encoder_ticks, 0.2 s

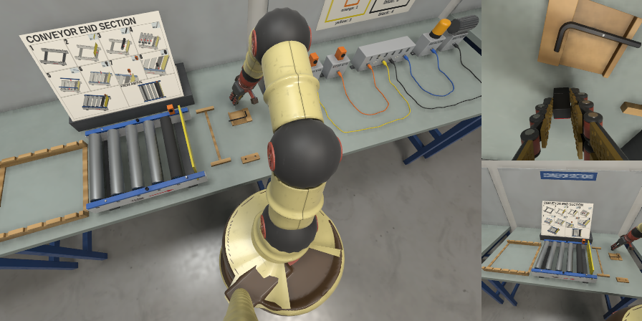R joints 32 19 50 75 41 18 -66, 629 -309 45, 41 -2 -91, 5 100 0, 23. Torso joints 284. Base. Camera 27 148 905, 34 -28 -90, -62 -78 0
2412,2266,2621,2907,2511,2247,1295,23,284,0,0,2048

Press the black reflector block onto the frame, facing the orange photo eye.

2412,2266,2621,2907,2511,2247,1295,13,284,0,0,2048
